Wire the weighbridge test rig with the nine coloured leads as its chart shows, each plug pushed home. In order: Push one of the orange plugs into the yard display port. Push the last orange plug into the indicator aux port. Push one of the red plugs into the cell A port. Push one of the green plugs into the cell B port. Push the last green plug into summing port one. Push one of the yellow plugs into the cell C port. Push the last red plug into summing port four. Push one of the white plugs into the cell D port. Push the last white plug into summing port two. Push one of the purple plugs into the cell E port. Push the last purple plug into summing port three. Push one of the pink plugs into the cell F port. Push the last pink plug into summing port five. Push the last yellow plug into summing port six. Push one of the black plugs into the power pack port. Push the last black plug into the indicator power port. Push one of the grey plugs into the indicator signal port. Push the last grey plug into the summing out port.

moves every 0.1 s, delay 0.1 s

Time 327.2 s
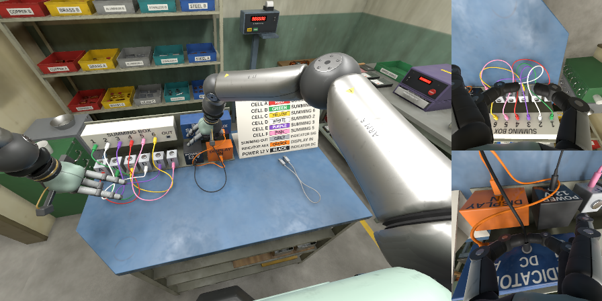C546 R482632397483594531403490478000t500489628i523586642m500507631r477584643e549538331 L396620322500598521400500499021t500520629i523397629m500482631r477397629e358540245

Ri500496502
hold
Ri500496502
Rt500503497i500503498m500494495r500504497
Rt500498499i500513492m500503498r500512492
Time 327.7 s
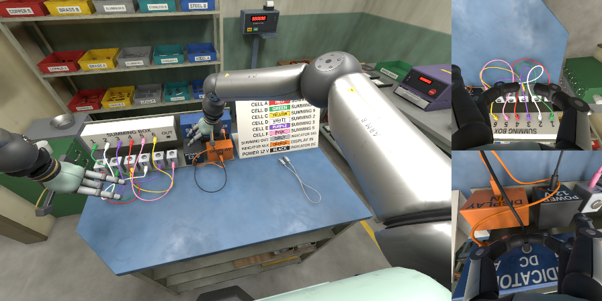C546 R482632397483594531403490478000t500489628i523582643m500507631r477582644e550537331 L396620322500598521400500499021t500520629i523397629m500482631r477397629e358540245

Rt500494501i500518488m500509500r500513492
R501498500t500493501i500516488m500510500r500513491
Rt500493501m500508501r500511492
Rt500495501m500503501r500508493
Rt500499500
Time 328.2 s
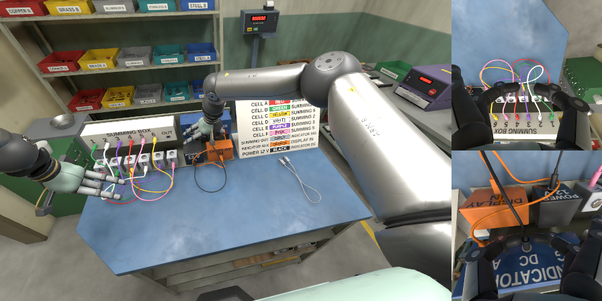C546 R482632397483593531403490478017t500482629i523601630m500517630r477600632e550537331 L396620322500598521400500499021t500520629i523397629m500482631r477397629e358540245

R502499498
R503500496500503500500t500501500r500504496
R503501495500505500500r500504496
R502501496500504500500r500504496
Rr500504496
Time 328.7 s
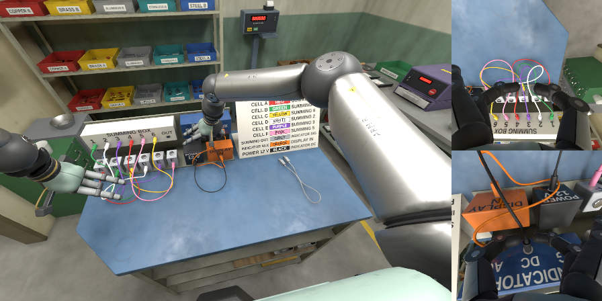C546 R483632396485594532402490482017t500482629i523602629m500517631r477599632e550537331 L396620322500598521400500499021t500520629i523397629m500482631r477397629e358540245

Rr500504496
Rr500504496
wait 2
Rr500504496 Lt500502502m500498502
Lt500513511m500487511
Lt500531518m500466518
Rr500504496 Lt500545515m500457514
Lt500544506m500462505
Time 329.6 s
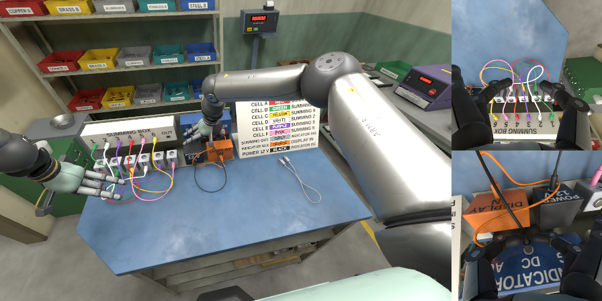C546 R483632396485594532402490483017t500482629i523602629m500517631r477598633e550537331 L396620322500598521400500499060t500538643i523397629m500460646r477397629e358540245

Lt500527500m500474499
Lt500515497
Rr500504496 Lm500494499
hold
R502498497t500497500m500503500 Lt500498499m500504499
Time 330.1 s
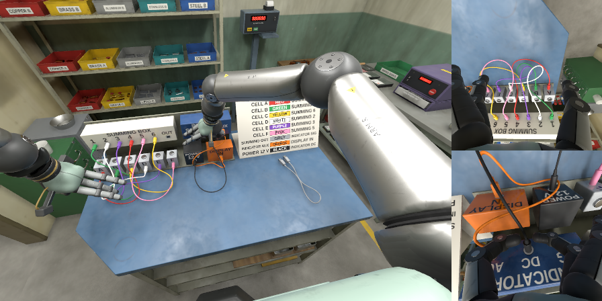C546 R483632396485594532402490483017t500482629i523602629m500517631r477598633e550537331 L396620322500598521400500499126t500574646i523397629m500426647r477397629e358540244

R502495495t500495500m500505500 Lt500494500m500507500
R503489491r500504496 Lt500491500m500509500
R505482486 Lt500490500m500510500
R509478482t500499500 Lt500491499m500510499
R515477478 Lt500492499m500510499
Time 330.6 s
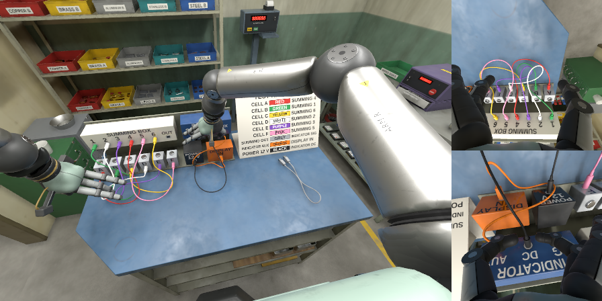C546 R484627391485593532402490483026t500477629i523602629m500521631r477598634e553534330 L396620321500598521400500499108t500564646i523397629m500438647r477397629e358540244

R526482479499499500500r500504496 Lt500494499m500510499
R540493487498498500500e535492496 Lt500494500m500511500
R550504496498498500500e539498495 Lt500493500m500511500
R555510502497498499500e540503494 Lt500492500m500512500
R558513504497498499500e539507493 Lt500492500m500512500
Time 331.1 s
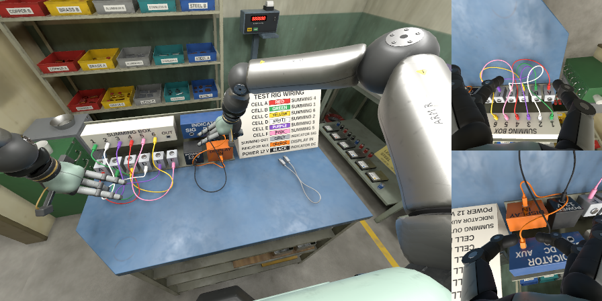C546 R503623385485594530402490481027t500477629i523602629m500521631r477597634e572528328 L396620322500598521400500499083t500555645i523397629m500454646r477397629e358540245

R559514504497498500500r500504497e539508491 Lt500492500m500512500
R557513504497498500500e536508490 Lt500491500m500512500
R558512504498498499500e533508489 Lt500491500m500512500
R559513504498498499500r500504496e531509488 Lt500491500m500512500
R558513505497498500500e530516488 Lt500491500m500510500
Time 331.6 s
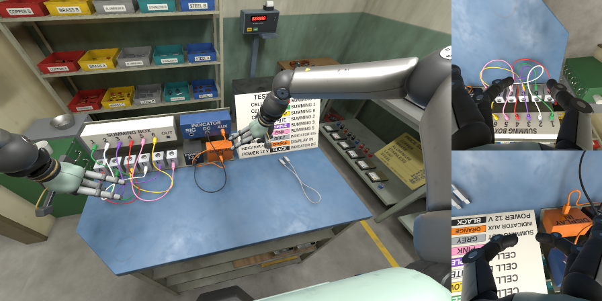C546 R534631387485596525403490477027t500477629i523602629m500521631r477600632e593532322 L396620322500598521400500499054t500543645i523397629m500472646r477397629e358540245

R557513505497498500500r500504497e526517489 Lt500490500m500504500
R558514504498498499500r500503498 Lt500489500m500503500
R555514504498498499500r500504497 Lt500488500
R550516504498498499500r500501499e514517493 Lt500488499
R539521504 Lt500497499i500501501m500505499r500501501
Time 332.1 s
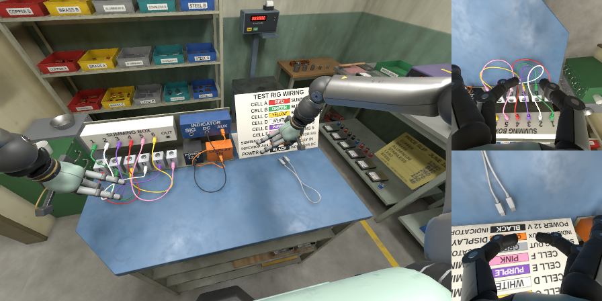C546 R564639390484597519404490474027t500477629i523602629m500521631r477602630e608538315 L395620322500598521400500499033t500530645i523397629m500479646r477397629e358540245

R525527504499499500500 Lt500499500i500500501m500501500r500500499
R512528504 Lt500497500r500500499
R504527503 Lt500498500m500502500r500499500
R499520501 Lt500493498i500502502m500509497r500501501
R499508499 Lt500498500i500499499m500499500r500499500
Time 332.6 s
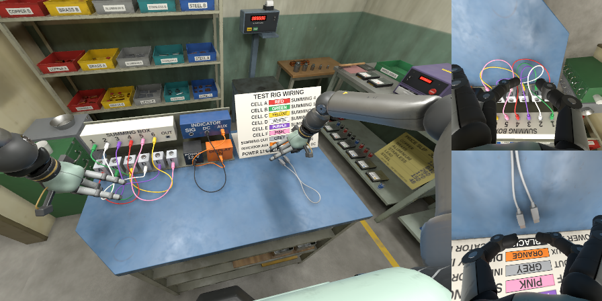C546 R574653392484597517404489473027t500477629i523602629m500521631r477602629e608547316 L396620322500598521400500499025t500525645i523399630m500482646r477397629e358540244

Lt500498500m500501500r500500501
Lm500494502
R500499499 Li500498498
hold
hold
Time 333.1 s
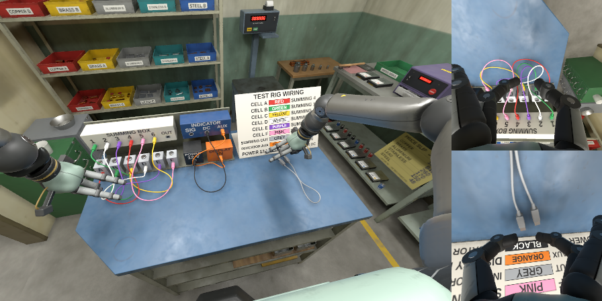C546 R574654392485597518404490473027t500477629i523602629m500521631r477602629e608549316 L395620322500598521400500499024t500522644i523399631m500481646r477397629e358540245

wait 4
R499499499
hold
hold
hold
R500507511507497502500
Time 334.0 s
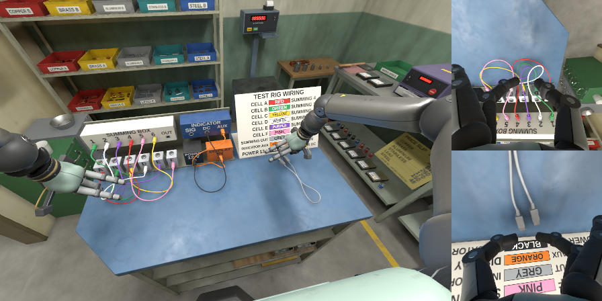C546 R574654392485597517404490473027t500477629i523602629m500521631r477602629e608549316 L396620322500598521400500499024t500522644i523399631m500480647r477398629e358540245

R501515522513495504500
R502519518510496504500
R501518507
R501511497
R503504489501500500500
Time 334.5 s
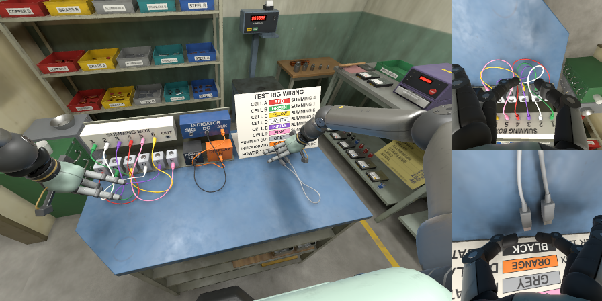C546 R574663399479594528406489466027t500477629i523602629m500521631r477602629e608555316 L395620322500598521400500499024t500522644i523399631m500480647r477398629e358540244

R505499485e509495493
R506499484e509496493
R506499484
R505500485
R504503489e507506493
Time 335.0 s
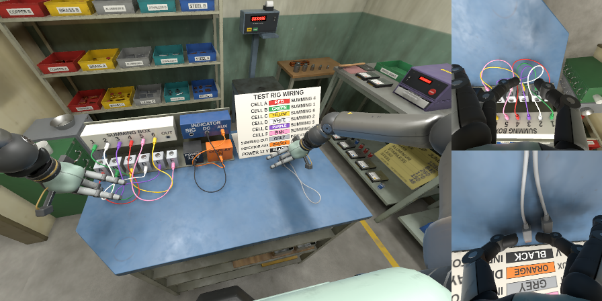C546 R577663391479593529406490466027t500477629i523602629m500521631r477602629e614554312 L395620322500598521400500499024t500522644i523399631m500480647r477398629e358540245

R503506492e504510497
hold
hold
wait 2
Rt500503500m500499502
Rt500505500m500497502
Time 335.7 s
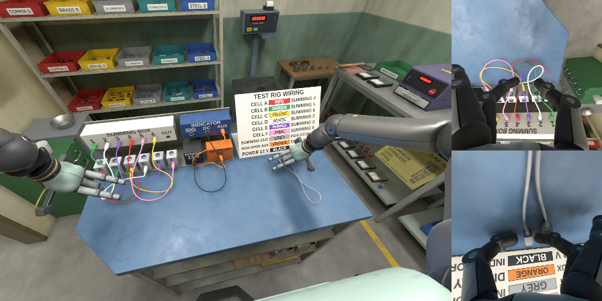C546 R578664390479593529406489466025t500477629i523602629m500519629r477602629e617556309 L396620322500598521400500499024t500522644i523399631m500480647r477398629e358540245

hold
Rt500504500m500497502
R501504498t500503500m500497501
Rt500503500m500497501
Rt500504500m500497502
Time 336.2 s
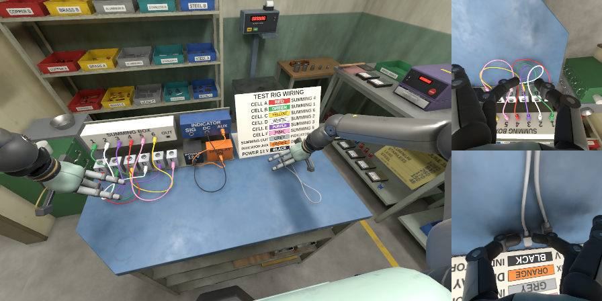C546 R578664389479593529407489466015t500482629i523602629m500515629r477602629e617556309 L396620322500598521400500499024t500522644i523399631m500480647r477398629e358540245

Rt500504500m500497502
Rt500502499m500498500
Rt500508494i500497503m500488493r500497503
Rt500513490i500495505m500480486r500494505
Rt500515489i500494505m500478484r500494505
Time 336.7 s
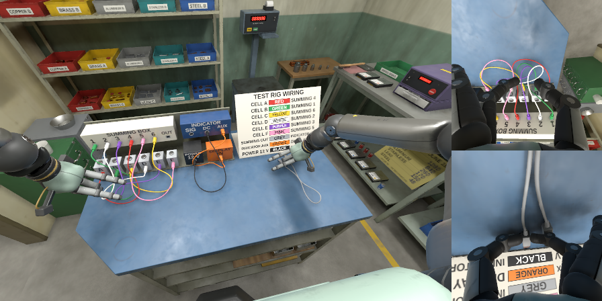C546 R578664389479593529407489466010t500485629i523602629m500512629r477602630e617556309 L396620322500598521400500499024t500522644i523399631m500480647r477398629e358540245

R501497498t500516489i500494505m500477485r500494505
R501487498i500494505r500494505
R502470492t500515490i500493505m500479487r500494505
R504454479t500511493i500493505m500483491r500493505
R504458477t500508495i500493504m500488494r500494504
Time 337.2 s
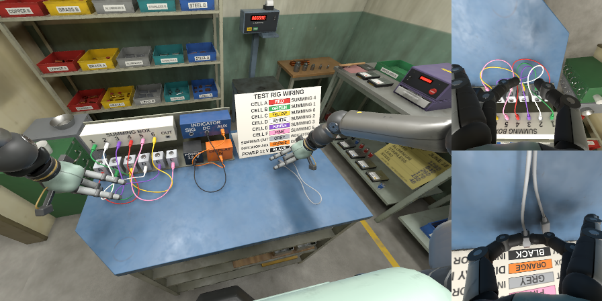C546 R578658387479594529406489466009t500485629i523593637m500511629r477593637e619553306 L396620322500598521400500499024t500522644i523399631m500480647r477398629e358540244

R502479487t500510494i500494504m500486493r500497502
Rt500512492i500495503m500483490
Rt500511493i500495503m500484491r500502499
Rt500507496i500498501m500489495r500501499
Ri500499501r500501499
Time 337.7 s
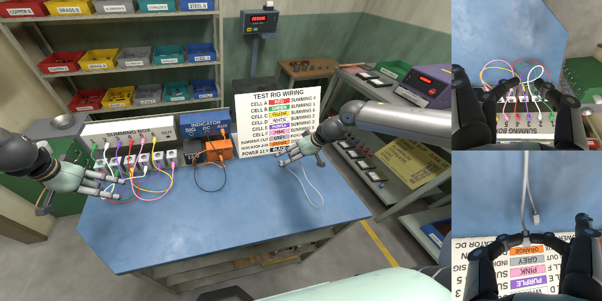C546 R579647382479593529406489466009t500485629i523584643m500511629r477586642e625549300 L395620322500598521400500499024t500522644i523399631m500480647r477398629e358540245

Ri500499500r500501499
R500498497i500500499r500498501
R500498498t500508495i500502498r500497502
Ri500499500
Ri500495502
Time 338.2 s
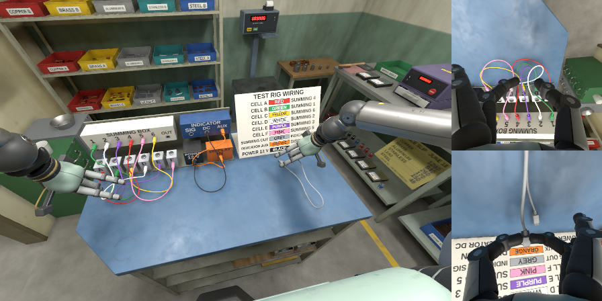C546 R579647382479594529406489466009t500485629i523583643m500511629r477586642e625549300 L395620322500598521400500499024t500522644i523399631m500480647r477398629e358540245

Rr500500499
R499497497
R492487490501500499500i500498501m500489494r500500499
R483476483501501498500r500496502
R476467476501502497500r500494503e503487495
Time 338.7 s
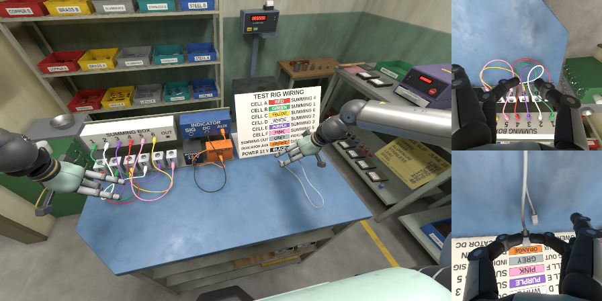C546 R577645380479593529406490466009t500485629i523578645m500511629r477584642e626549299 L395620322500598521400500499024t500522644i523399631m500480647r477398629e358540245

R472462472501503496500m500488493e501484497
R470459469501503496500
R469458468500502496500t500510494m500486491
R469457468500502496500t500512492m500483489
R469458469500503496500t500513491m500481487
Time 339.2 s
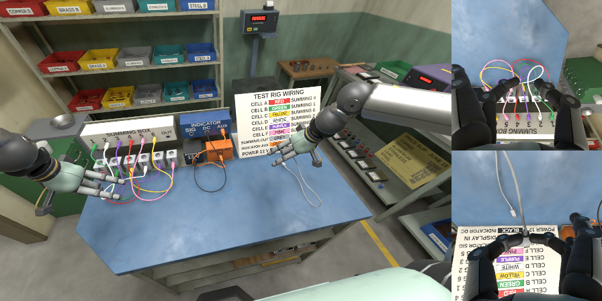C546 R562625366487594532405497470009t500485629i523578645m500511629r477578645e627541297 L395620322500598521400500499024t500522644i523399631m500480647r477398629e358540245

R467457469501503497500t500515490m500479485e481469514
R465459471501502498500t500516489m500477483e475455512
R462462474501502500500e472453510
R459465477501502502500t500518488m500475482e470455508
R457467481501502504500t500516490m500477485r500499500e469459506
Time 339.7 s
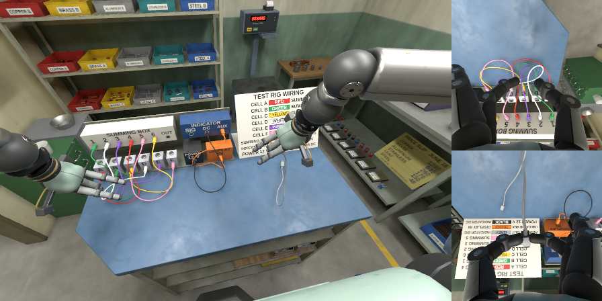C546 R543603351492593535403501475009t500485629i523578645m500511629r477578645e617523302 L396620322500598521400500499024t500522644i523399631m500480647r477398629e358540245

R455468483502502505500t500515491i500499500m500479487e469466506
R453470484502501506500t500513492m500481488r500499501e469473506
R452470485503501506500t500509494i500498501m500486492r500498501
R453470485503502507500t500509495m500488493r500499501
R453470485502501507500i500500501
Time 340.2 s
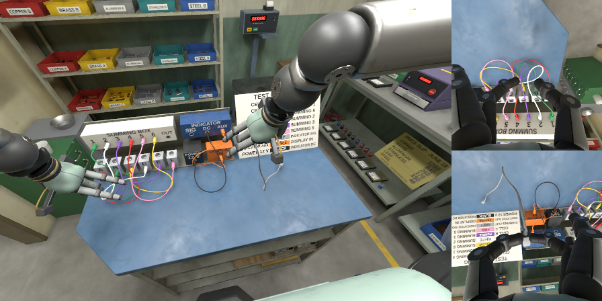C546 R518585342485590540403493478008t500485630i523576645m500511630r477577646e600504305 L396620322500598521400500499024t500522644i523399631m500480647r477398629e358540245

R454473487502501506500i500501500r500501500e467480502
R457480491502501506500e466483502
R462493502e467492508
R468507512500500502500e468502514
R474523523t500510494i500501499m500486491r500501499e470512519
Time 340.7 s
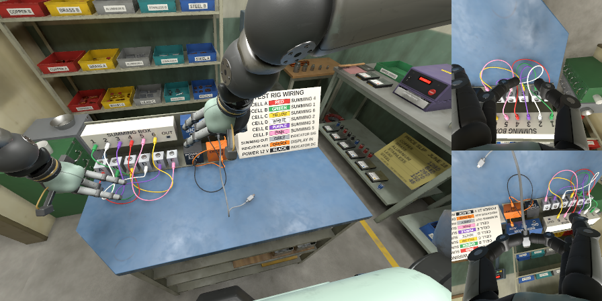C546 R493574338477587544403484480009t500485630i523577646m500511630r477578646e581495307 L396620322500598521400500499024t500522644i523399631m500480647r477398629e358540245

R478533531499500499500
R481539535498500498500t500511493m500484490
R482542536498500498500t500513492m500481488
R482543536499499498500t500515491m500479486
R482543537499499497500t500516489m500477483r500499500
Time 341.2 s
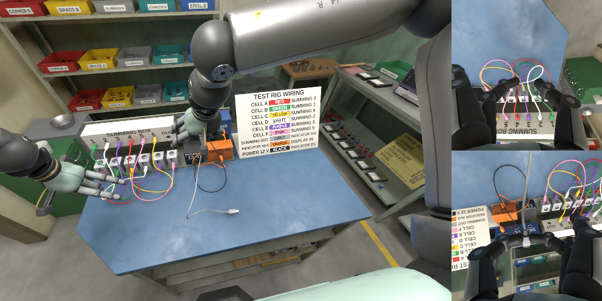C546 R480592355479589541403486481008t500485630i523578645m500511630r477578645e564505318 L396620322500598521400500499024t500522644i523399631m500480647r477398629e358540245

R482543537499500497500t500517488m500475481
R482543537499500498500
R483542536499499498500
R485540535499499498500
R489534530499500499500
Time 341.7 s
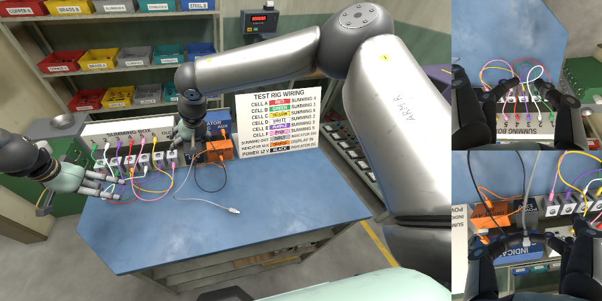C546 R470616375484591538402491480008t500485630i523578645m500511630r477577645e546522327 L396620322500598521400500499024t500522644i523399631m500480647r477398629e358540245

R493527525500500499500
R497520520
R498515515
R500507508t500516489i500499500m500477483
Rt500513492i500497501m500481487r500498501
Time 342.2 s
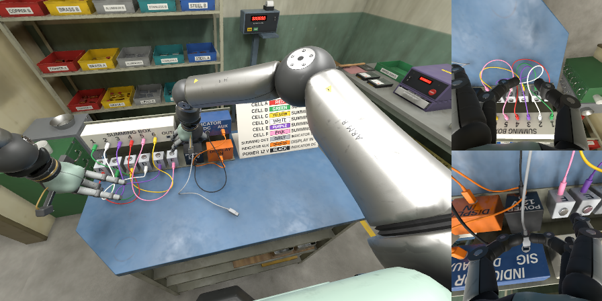C546 R465630388487592537402493480008t500485630i523578645m500511630r477577645e535535328 L396620322500598521400500499024t500522644i523399631m500480647r477398629e359540245

R502499499t500509495i500496502m500486492r500497502
R502499499t500508495i500499501m500487492r500498501
Ri500501500r500501500
hold
hold
hold
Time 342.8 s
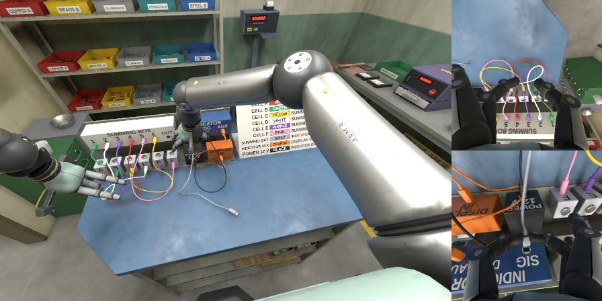C546 R465631389486592537402493480009t500485630i523576646m500511630r477577646e535536328 L396620322500598521400500499024t500522644i523399631m500480647r477398629e359540245

hold
R502499500
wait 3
R501499505500500502500
R501498510499500503500
R501498510
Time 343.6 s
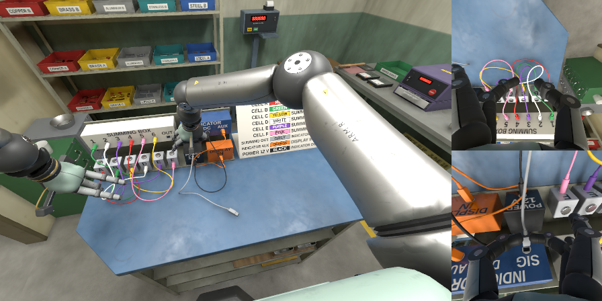C546 R465631390485592537402492480009t500485630i523576646m500511630r477577646e536536328 L396620322500598521400500499024t500522644i523399631m500480647r477398629e359540245

R500499508500499501500
R500499507500498500500
R501498509501497500500t500510494i500502499m500485490r500501499
R500499511501496501500t500512493m500482489e494503499
R500500511500496501500t500514492m500480487e494501498
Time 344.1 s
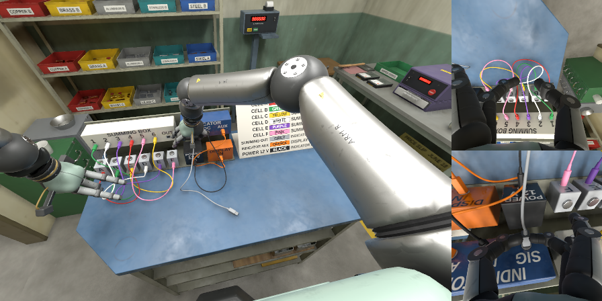C546 R465631395483592536403491478009t500485629i523576646m500511629r477577646e534538329 L396620322500598521400500499024t500522644i523399631m500480647r477398629e358540245

R500499510500497500500t500515491m500478485e494502498
Rt500517490m500476483
R500500505t500517489m500475482
R500500504501500501500t500518488m500476483
hold
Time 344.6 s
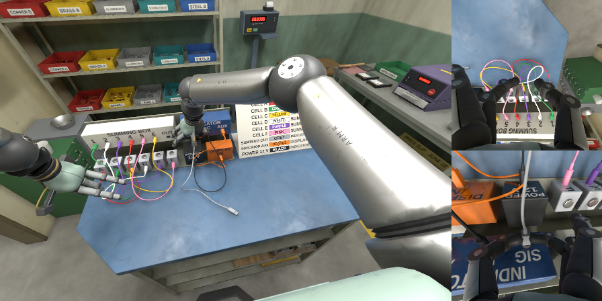C546 R464631397482592534404491473009t500485629i523578645m500511629r477578645e533538329 L396620322500598521400500499024t500522644i523399631m500480647r477398629e358540246

hold
hold
Rt500514491m500481488
Rt500505498m500493497
Rt500499500m500499500
Rm500501500
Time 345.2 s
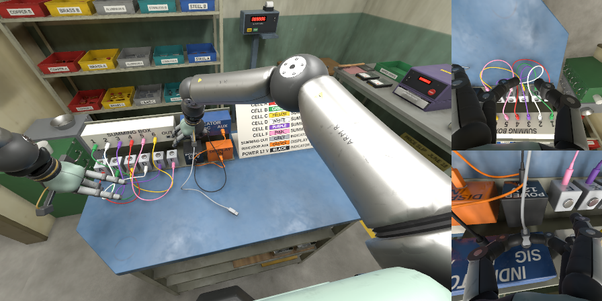C546 R464631397481592535404490473009t500485629i523578645m500511629r477578645e534537329 L396620322500598521400500499024t500522644i523399631m500480647r477398629e358540246

Rt500499500
Rt500499500m500501500
Rt500497500m500502500
Rm500502500
Rt500497500m500502500
Rt500499500m500501500
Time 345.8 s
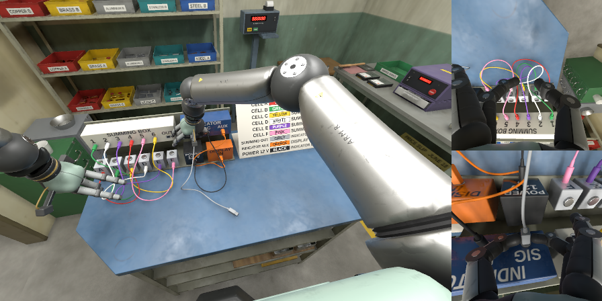C546 R464631397480592535404490472016t500481629i523578645m500514629r477578644e534537328 L396620322500598521400500499024t500522644i523399631m500480647r477398629e358540245

R502500499500502499500
R504503491498507494500r500499501
R505505484497511490500
R503503486498508492500
Rt500501500i500510495m500500501r500510495
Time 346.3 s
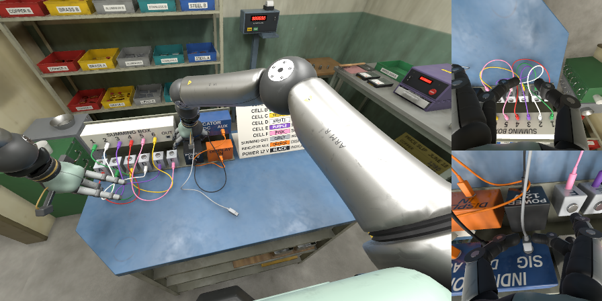C546 R465632393492594534402498482017t500481629i523578645m500515629r477578645e529538326 L396620322500598521400500499024t500522644i523399631m500480647r477398629e358540244

R503499498i500516491m500501501r500514492
Ri500516490r500517489
Ri500514490r500513491
Ri500510493r500510492
Ri500507495r500507495
